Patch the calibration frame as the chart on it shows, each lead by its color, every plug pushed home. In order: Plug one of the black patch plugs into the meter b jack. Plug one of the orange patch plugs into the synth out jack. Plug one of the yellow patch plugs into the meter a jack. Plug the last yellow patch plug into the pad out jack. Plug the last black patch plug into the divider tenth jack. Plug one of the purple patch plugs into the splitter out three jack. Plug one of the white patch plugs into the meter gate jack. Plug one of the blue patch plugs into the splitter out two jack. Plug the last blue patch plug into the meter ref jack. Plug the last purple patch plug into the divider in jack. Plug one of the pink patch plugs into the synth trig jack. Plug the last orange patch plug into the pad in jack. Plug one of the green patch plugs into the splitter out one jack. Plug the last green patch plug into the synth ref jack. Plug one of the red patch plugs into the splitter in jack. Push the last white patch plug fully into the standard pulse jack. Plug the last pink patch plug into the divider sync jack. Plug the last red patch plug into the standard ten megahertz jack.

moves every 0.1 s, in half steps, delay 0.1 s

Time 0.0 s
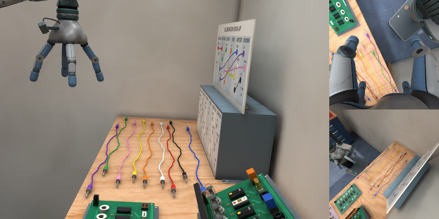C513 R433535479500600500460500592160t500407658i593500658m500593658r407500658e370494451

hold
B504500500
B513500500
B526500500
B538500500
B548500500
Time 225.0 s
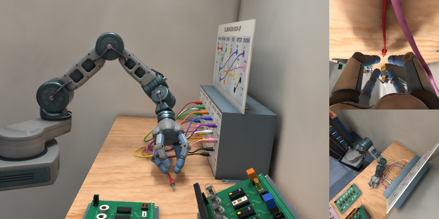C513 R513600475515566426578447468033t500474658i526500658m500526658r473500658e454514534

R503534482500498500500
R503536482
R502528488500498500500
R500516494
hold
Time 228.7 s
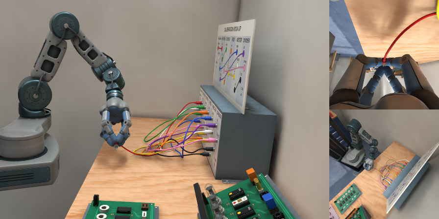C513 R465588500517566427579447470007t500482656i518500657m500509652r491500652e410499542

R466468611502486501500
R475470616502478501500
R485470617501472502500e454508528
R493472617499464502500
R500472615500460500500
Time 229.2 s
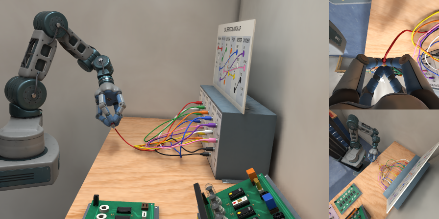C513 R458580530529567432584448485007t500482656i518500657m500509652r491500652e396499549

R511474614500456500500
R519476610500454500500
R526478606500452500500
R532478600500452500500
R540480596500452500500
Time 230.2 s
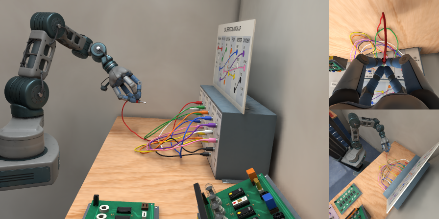C513 R477568584570567476568448552007t500482656i518500657m500509652r491500652e391500555

R590490576502458501500
R598492568502464501500
R605494559502470501500e562514515
R608496552502476501500
R611498540502482499500
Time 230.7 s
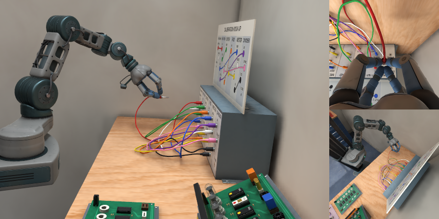C513 R501566604574567499548449571007t500482656i518500657m500509652r491500652e405502558

R612502530502488499500
R603506519
R590506513
R574504506
R556504501
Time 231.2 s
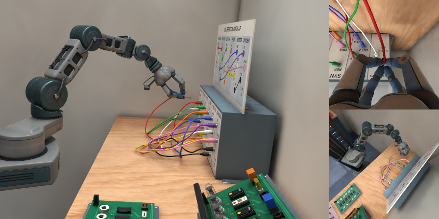C513 R527567611574567505543448574007t500482656i518500657m500509652r491500652e425509564

R530502499
R511500499t500513493i479500488m500490494r510500494
R502498501501498498500t500507497i488500494m500498499r502500499
hold
Ri487500494
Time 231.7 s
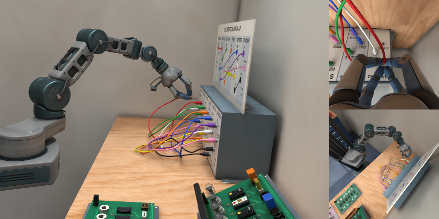C513 R533567611574567506542447574009t500482656i518500657m500510653r490500653e431512564

hold
hold
R505500497
R511500497
R515500498501500498500
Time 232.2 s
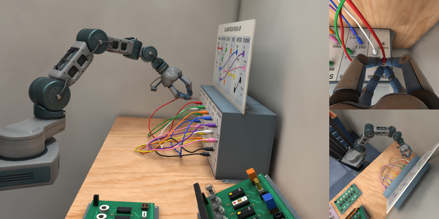C513 R533567611574567506542447574010t500482657i519500657m500510653r489500653e431512564

R515500500
R515500500
R516500501
R511500499
hold
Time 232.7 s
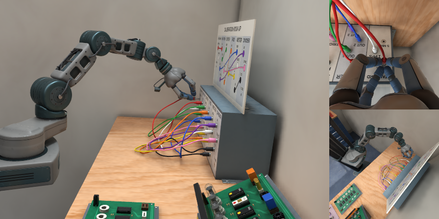C513 R537567611575566506541447574010t500482657i519500657m500510653r489500653e434513565

hold
R500500500
hold
hold
hold
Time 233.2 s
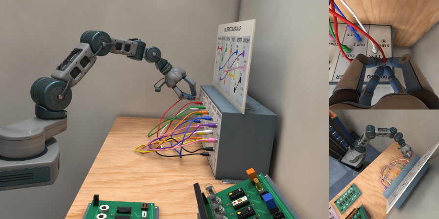C513 R537567611575566506541447574010t500482657i519500657m500510653r489500653e434514565

hold
R502500501t500512494i481500490m500491495r509500495
R506500500t500513493i478500488m500489493r511500493
R511500499t500514493m500489493r511500493
R515500498499500496500
R519500500500500492500t500516492i474500485m500485491r515500491
R523500499501500490500t500519489i470500480m500481487r519500487
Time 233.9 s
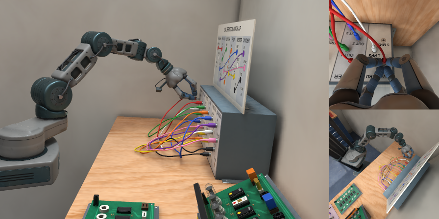C513 R539567611576565506540447574008t500482656i518500657m500509652r490500652e435514565

R523500499502500488500t500522487i466500477m500477484r523500484
R526498497502500488500t500525485i463500473m500474480r526500480
R530500499501500490500t500527483i460500469m500471476r529500476
R534500498503500490500t500528482i459500467m500470475r530500475
R528498498
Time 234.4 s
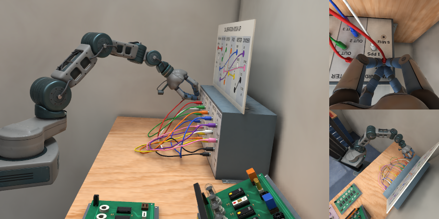C513 R542568611580560506536444574006t500483656i517500656m500508652r491500652e435515566

R518498497
hold
R517498499
hold
R515498498t500523485i464500472m500475479r526500479
R509498499t500505495i485500489m500496494r504500494
R504498499t500483501i514500500m500523504r477500504
R501498498t500476503i524500502m500533506r467500506
